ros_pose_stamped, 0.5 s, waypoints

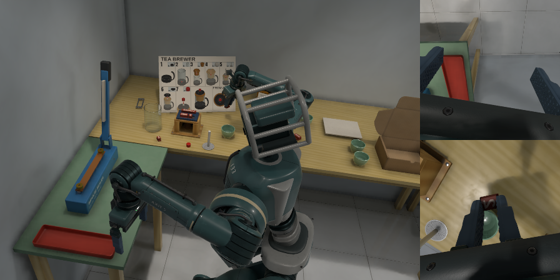R 342 -545 919, 27 -15 -95, -47 -88 1, 18. L 284 435 1076, 0 0 -100, 0 100 0, 110. Base. Camera -98 962 1897, 26 -75 -61, -92 -37 7
right_pose: {position: {x: 0.3421, y: -0.5452, z: 0.9189}, orientation: {x: 0.958, y: -0.239, z: 0.150, w: 0.042}}
right_gripper: {position: 0.0177}
left_pose: {position: {x: 0.2843, y: 0.4348, z: 1.0756}, orientation: {x: 0.000, y: -1.000, z: 0.000, w: 0.000}}
left_gripper: {position: 0.1100}
base: {forward: 0.0000, left: 0.0000, turn_left: 0.000}

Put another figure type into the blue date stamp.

right_pose: {position: {x: 0.4472, y: -0.4589, z: 0.9239}, orientation: {x: 0.985, y: 0.070, z: 0.159, w: -0.009}}
right_gripper: {position: 0.0000}
left_pose: {position: {x: 0.2838, y: 0.4350, z: 1.0753}, orientation: {x: 0.000, y: -1.000, z: 0.000, w: 0.000}}
base: {forward: 0.0005, left: -0.0003, turn_left: 0.000}
